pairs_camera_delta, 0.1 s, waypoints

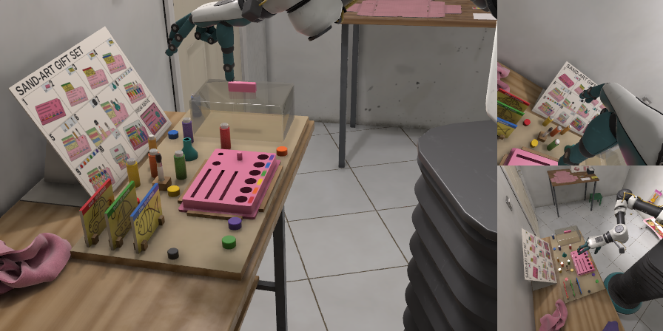R -86 -186 1127, -27 75 60, -89 -44 14, 96, tips 15 -12 123, 23 106 124, 6 106 125, -10 40 67, -21 39 60. Base. Camera 1541, -5 -88 -48

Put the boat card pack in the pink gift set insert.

position x=+8 y=+5 z=+23 rotation rx=-0.5 ry=+5.1 rz=+0.7 thumb thumb_x=+0 thumb_y=+0 thumb_z=+0 index index_x=+0 index_y=+0 index_z=+0 middle middle_x=+0 middle_y=+0 middle_z=+0 ring ring_x=+0 ring_y=-1 ring_z=+0 little little_x=+0 little_y=+0 little_z=+0 | base forward=+0 left=+1 turn_left=+0.0
